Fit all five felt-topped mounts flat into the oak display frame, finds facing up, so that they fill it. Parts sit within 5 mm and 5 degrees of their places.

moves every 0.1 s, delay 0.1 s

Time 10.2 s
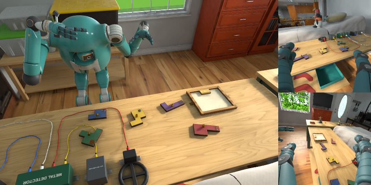C542 R429593464598515488492478403126t500425646i512574647m488574647e352652448 L508635525489510401401511512126t500575645i512426647m488426647e482695595

hold
R500497500e496496499 L500497500
R500490501e489486499 L500491501499500500500e500493499
R500482502499500500500e484476500 L499482503498500500500e499488497
R499476502e483470501 L499474504496500499500e501483496
R499472501e484466501 L499468504495500499500e505481498
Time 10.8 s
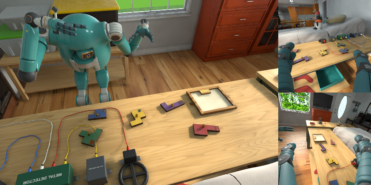C542 R429587465598515488492477403126t500425646i512574647m488574647e348646448 L508629525490508401401511511126t500575645i512426647m488426647e482692594

R500473501500500500500e487468502 L500469504496500499500e505481498
R501477501e488473504 L500473505496500499500e501483496
R500479500e488475505 L499473506495500499500e500484494
R500480500e488477506 L499473506495500500500e500485494
R500482499e486479508 L499474506495500500500e500485493
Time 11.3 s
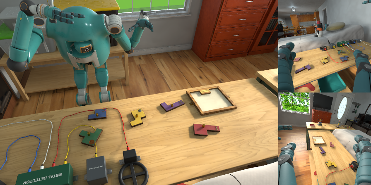C542 R429573466598515488492477403126t500425646i512574647m488574647e341629449 L507613528490499401401514510126t500575645i512426647m488426647e484682593

R500489498e484484510 L499480505496500499500e496487490
R500497497501500500500e486493508 L500490502e495493492
R500502497e492499504
hold
hold
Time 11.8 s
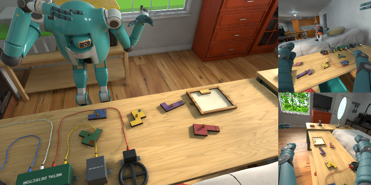C542 R429570464598515488492478403126t500425646i512574647m488574647e334623454 L507606529489495401402515510126t500575645i512426647m488426647e482676589

hold
hold
B502502501
B505507502
B509513503
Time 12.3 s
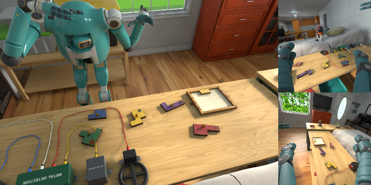C542 R429570464598515488492478403126t500425646i512574647m488574647e335623453 L508606530490495401402515509126t500575645i512426647m488426647e483676589

L502501499 B512519505
B516523506
B519527507
B521531508
B523534509
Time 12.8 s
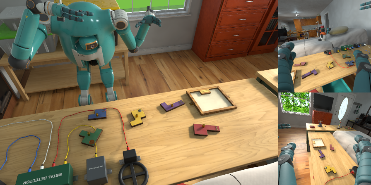C542 R444570459598515490494478403126t500425646i512574647m488574647e348623446 L521606525492495400401515507126t500575645i512426647m488426647e493676585

B524535509
B525536510
B525537510
B525536509
B524534509
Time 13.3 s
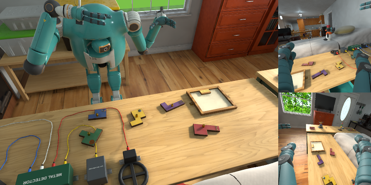C542 R469570450599515494497478403126t500425646i512574647m488574647e373623435 L543606519495495400401515504126t500575645i512426647m488426647e513676579

B522532509
B519529508
B516525506
B514520505
B510515504
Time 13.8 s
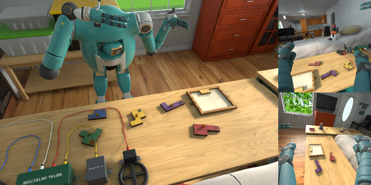C542 R490570444599515497500478403126t500425646i512574647m488574647e395623425 L562606515498495400401515501126t500575645i512426647m488426647e531676573

B507509503
hold
hold
hold
hold
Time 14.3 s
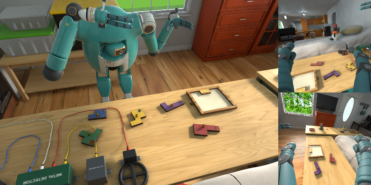C542 R494570442599515497501478403126t500425646i512574647m488574647e401623422 L565606515499495400401515500126t500575645i512426647m488426647e535676572

hold
hold
hold
R498504494502501499500 L502502493499503503500t500497500i500504500m500504500e519507473
R497509485505502499500 L505505484499507508500t500488500i500512500m500512500e525510462
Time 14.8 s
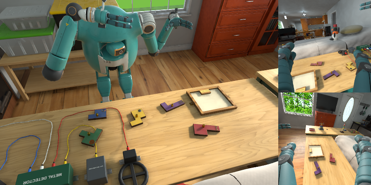C542 R494570442599515497501478403126t500425646i512574647m488574647e401623422 L565606514499495400401514501126t500575645i512426647m488426647e535676572

R494518472509504498500 L508508469499512513500t500488500i500512500m500512500e519508466
R490526464511506498500 L507510456499516517500t500489500i500511500m500511500
R486535457512508499500 L503511445501519520500t500493500i500511500m500511500
R484541455511510501500 L498511438504521520500t500494500i500511500m500511500
R481547456510511503500 L490510435506522518500t500495500i500511500m500511500
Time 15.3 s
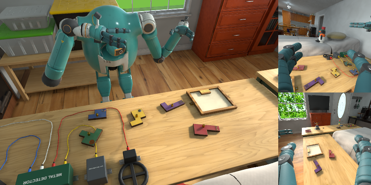C542 R488583425598514489490496401126t500425646i512574647m488574647e393637428 L567610493473490404405486528099t500560646i512443647m488443647e545681553

R479549459508511505500 L482509435508521515500t500494500i500511500m500511500
R477551463506511508500 L475508437510520512500t500493500i500511500m500511500
R475552465504511510500 L470508439512519510500t500492500i500511500m500511500e516495463
R473552469502510512500 L465508444514517507500t500491500i500512500m500512500e515493463
R471552472501509514500 L460508447515516504500t500491500i500512500m500512500e514491463
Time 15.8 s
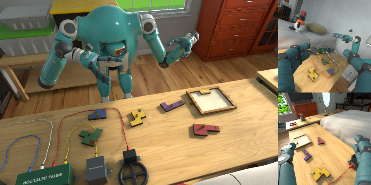C542 R475611404592528472470505405126t500425646i512574647m488574647e378650439 L553615460440495420429458556074t500550646i512459647m488459647e553679534

R468551475500508516500 L455509451515516502500t500491500i500512500m500512500
R464550476500508518500 L452511454516515500500t500492500i500512500m500512500
R459549478499508520500 L449514458517513497500t500490500i500513500m500513500
R456544480498507521500 L447517462518512495500t500488500i500506500m500506500e506486461
R449532481498507523500 L445521467519511492500t500488500i500506500m500506500e502485459
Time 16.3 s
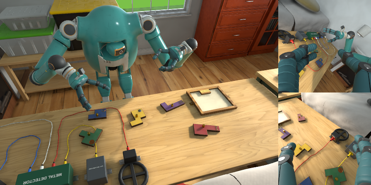C542 R455639391573555460456492410126t500425646i512574647m488574647e363651447 L527621436421517442445441558043t500537646i512477647m488477647e560673514

R443517481498506524500 L445525471519509489500t500487500e500484461
R439506482497506524500 L446530475519507486500t500496499i500505499m500505499e498483463
R437502485497506523500 L449537479519506483500t500486495i500512496m500512496e495483464
R435499487497506522500 L454544483519504480500t500496499i500502499m500502499e492484465
R435500489498506521500 L461550487518501476500t500487497i500507498m500507498e490485468
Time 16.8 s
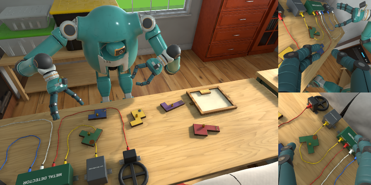C542 R422646382539578450455469416126t500425646i512574647m488574647e348637450 L498638423422553466437437545018t500521644i512486645m488486645e559664493

R435501491499507520500 L473556490516497472500t500502502i500494502m500494502e494482473
R434503492498507520500 L485561491514495469500e501478476
R437508495498507518500 L502561492510493468500t500505502e505477480
R440513497499507516500 L516556493507491468500e506478483
R448517499499506514500 L524544494504491472500e506480488
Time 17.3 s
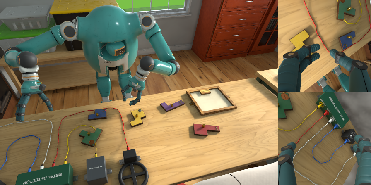C542 R386649378503584446459451423126t500425646i512574647m488574647e335623459 L491670418466591479408471526021t500520645i512482647m488482647e557654478

R459519500499504511500 L526533495501492477500e507482491
R473515501499503507500 L520521496500495485500e506487494
R486510500499502504500 L512511498500497492500
R495504500 L505503499
R498502500
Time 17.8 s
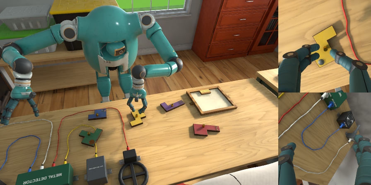C542 R369656379487582445463444426126t500425646i512574647m488574647e329620467 L501684416497598478401501516022t500520645i512481647m488481647e560647474

hold
hold
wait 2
L498506500504500499500
L497512501509500499500
R500500500 L496515501512500499500e489495489
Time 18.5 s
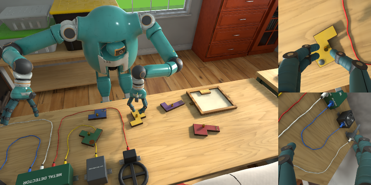C542 R369656379487582445462444426126t500425646i512574647m488574647e329620468 L501684416498598480401501516022t500520645i512481647m488481647e559647474

L496516501513500499500e490490487
L497516500510500499500e491493489
L498516500506500499500
L499512500
L500508500501500500500
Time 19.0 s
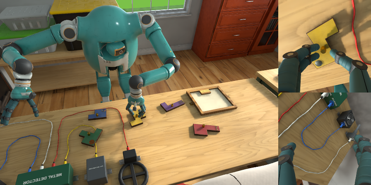C542 R369656379487582445462445426126t500425646i512574647m488574647e329620468 L499693417500600499401500516022t500520645i512481647m488481647e554644469

L500505501
hold
L500501500
hold
Lt500496500i500504500m500504500
Lt500495500i500505500m500505500
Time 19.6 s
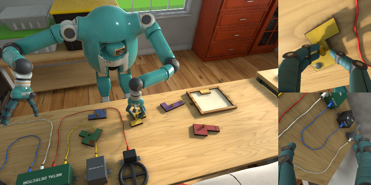C542 R369656379487582445462444426126t500425646i512574647m488574647e329620468 L499695417500600500401500516022t500520645i512481646m488481647e553645469

Lt500495500m500505500
Lt500495500i500505500m500505500
Lt500495500i500505500m500505500
Lt500495500i500505500m500505500
L500501499t500495500i500505500m500505500
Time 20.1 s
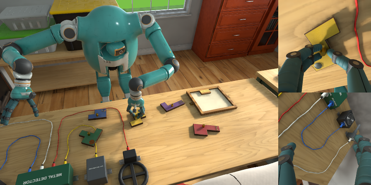C542 R369656379487582445462444426126t500425646i512574647m488574647e329620468 L499695417500600500401500516008t500513645i512487647m488488647e553645469

Lt500495500i500505500m500501500
Lt500499500i500501500m500502500
Lt500496498i500502499m500504498
Lt500494497i500504498m500508497
Lt500491496i500506497m500509496
L500501500t500492496
L500497500t500492496
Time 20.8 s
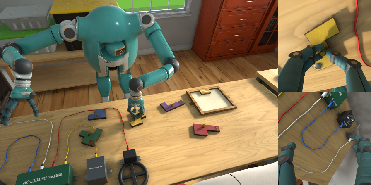C542 R369656379487582445462444426126t500425646i512574647m488574647e329620468 L499695417500600500401500516003t500510645i512491646m488490647e553645469

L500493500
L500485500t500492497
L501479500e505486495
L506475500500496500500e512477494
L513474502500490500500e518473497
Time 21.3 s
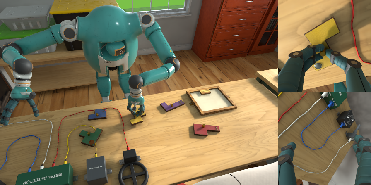C542 R369656379487582445462444426126t500425646i512574647m488574647e329620468 L500690417500600500401500516002t500510645i512491646m488490647e554642467

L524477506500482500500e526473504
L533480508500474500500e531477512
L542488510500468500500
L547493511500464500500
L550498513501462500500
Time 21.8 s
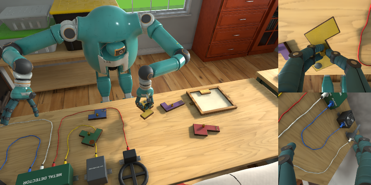C542 R369656379488582445462444426126t500425646i512574647m488574647e329620468 L514679420500600500402500478002t500510645i512491646m488490647e568630471

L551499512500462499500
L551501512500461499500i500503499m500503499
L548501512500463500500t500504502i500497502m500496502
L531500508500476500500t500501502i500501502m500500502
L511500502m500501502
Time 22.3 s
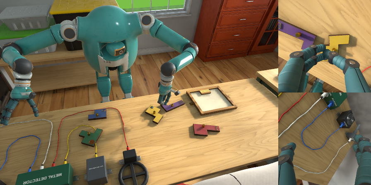C542 R369656379488582445462444426126t500425646i512574647m488574647e329620468 L541679426500600500440500420000t500505643i512494645m488495645e583628488

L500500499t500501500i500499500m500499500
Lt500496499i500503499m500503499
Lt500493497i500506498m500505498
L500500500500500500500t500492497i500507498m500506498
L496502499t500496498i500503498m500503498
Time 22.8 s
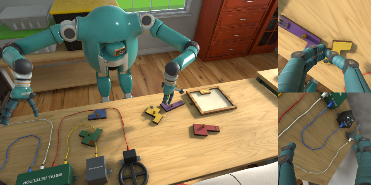C542 R369656379487582445462444426126t500425646i512574647m488574647e329620468 L544678426500600500446500416000t500504644i512495646m488495646e584628489

L489505497t500506500i500494500m500494500
L480509495t500515501i500486501m500487501
L472512494t500516501i500486501m500486501
L469513493t500512501
L471513493
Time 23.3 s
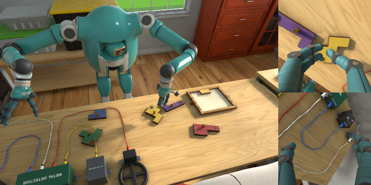C542 R369656379487582445462444426126t500425646i512574647m488574647e329620468 L536682424500600500446500416012t500515645i512486647m488486646e580631485

L480509495
L490504498i500499500
L497502500
L499501500
hold
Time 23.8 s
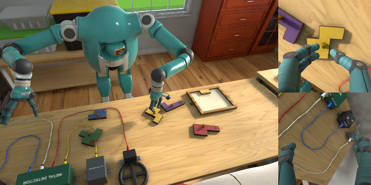C542 R369656379487582445462444426126t500425646i512574647m488574647e329620468 L527686423500600500447500415022t500520645i512481647m488481647e575635480

hold
L500504500501500500500
L500509499
L500513499
L500513499
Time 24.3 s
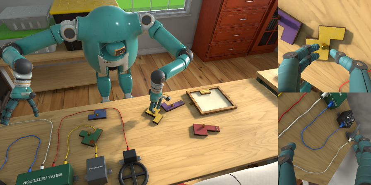C542 R369656379487582445462444426126t500425646i512574647m488574647e329620468 L527688422500600500446500416022t500520645i512481647m488481647e574635480

L500513500
L500513500
L500510500
L500507499
hold
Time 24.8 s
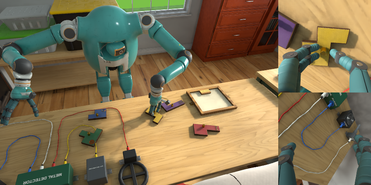C542 R369656379487582445462444426126t500425646i512574647m488574647e329620468 L526695422500600500446500416022t500520645i512481647m488481647e573638481

L500501500
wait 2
Lt500495500i500505500m500505500
L500501501
Li500505500
Lt500495500i500505500m500505500
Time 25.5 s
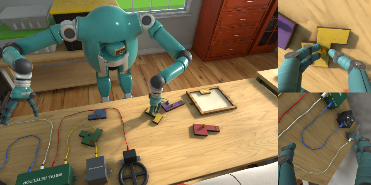C542 R369656379487582445462444426126t500425646i512574647m488574647e329620468 L527695422500600500447500416015t500517645i512484647m488484647e573638481

Lt500495500i500505500m500505500
Li500505500m500505500
Lt500501500i500505500m500505500
L500501500t500501500i500505500m500501500
Li500506500
Lt500499500i500501500m500501500
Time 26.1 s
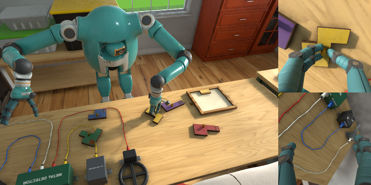C542 R369656379487582445462444426126t500425646i512574647m488574647e329620468 L526695422500600500446500416007t500514646i512491647m488490647e573638481

Lt500495498i500502498m500504498
Lt500493497i500503498m500505498
L500499500m500505498
L500495500
L500489500t500495498
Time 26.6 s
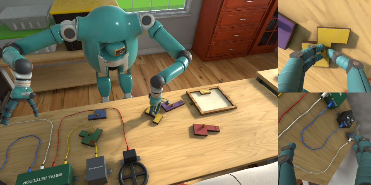C542 R369656379487582445462444426126t500425646i512574647m488574647e329620468 L526695422500600500446500416004t500513645i512493646m488490646e573638481

L500482500t500494498i500504498m500506498
L503477500500498500500
L508474501500493500500t500493497i500505497m500507497
L516475504500486500500
L527478507501478500500
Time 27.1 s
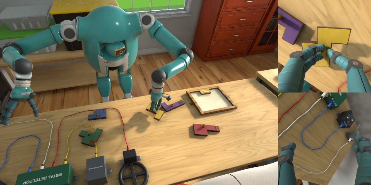C542 R369656379487582445462444426126t500425646i512574647m488574647e329620468 L528686422500600500450500413003t500512645i512493646m488491647e575634481

L536485509501471500500
L543491511500466499500t500493497i500503499
L546496512500464499500
L548498512500462500500
L548499511500462500500
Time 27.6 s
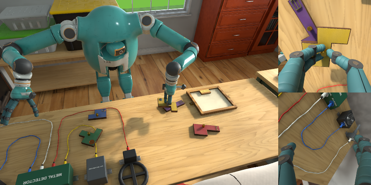C542 R369656379488582445462444426126t500425646i512574647m488574647e329620468 L548678427500600500503500400002t500512645i512494645m488491646e585629492

L548500512500461499500e512496526
L547500512500462499500
L548500512500462499500
L548499512500462499500
L547499512500461500500
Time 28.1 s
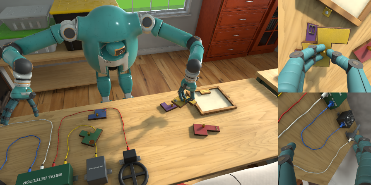C542 R369656379488582445462444426126t500425646i512574647m488574647e329620468 L574678433500600500568500427002t500512645i512493645m488491646e592626505

L548499512500461500500
L547500511500462499500
L545502511500464499500
L543506511500466499500
L535509509500472500500
